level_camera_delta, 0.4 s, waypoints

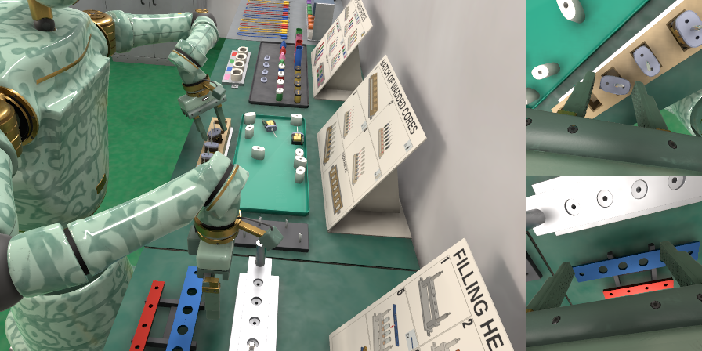R -44 578 464, 0 100 0, -6 0 -100, 110. L -100 602 985, 28 96 1, -80 24 -54, 48. Base. Camera 678, 3 60 80, 100 -5 0

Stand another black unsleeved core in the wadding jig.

R500500500 L500500500500500500479 B500500500
